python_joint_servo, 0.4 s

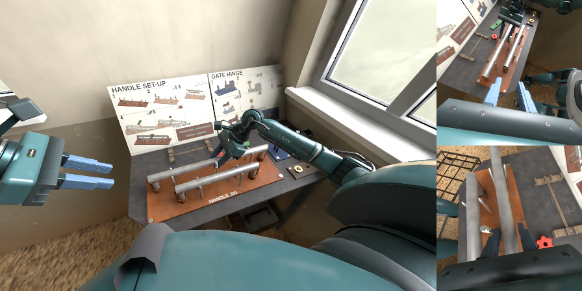R joints 35 44 -38 102 -97 79 -53, 453 -147 83, 5 60 -80, 100 -1 5, 36. L joints 53 59 -35 132 -79 79 -15, 353 127 265, 11 -63 -76, -99 -17 -1, 33. Torso joints 447. Base. Head -20 45. Camera 106 -29 528, 67 -25 -70, -35 -94 0
right.servo_j([0.613, 0.762, -0.660, 1.784, -1.696, 1.370, -0.931])
right.gripper.move(0.036)
left.servo_j([0.921, 1.026, -0.613, 2.299, -1.387, 1.385, -0.259])
left.gripper.move(0.033)
torso.move(0.447)
base.move(0.000, 0.000, 0.000)
head.move(-0.357, 0.781)

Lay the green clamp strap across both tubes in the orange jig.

right.servo_j([0.618, 0.778, -0.648, 1.796, -1.677, 1.381, -0.926])
right.gripper.move(0.033)
left.servo_j([0.921, 1.026, -0.613, 2.300, -1.387, 1.385, -0.258])
head.move(-0.356, 0.781)
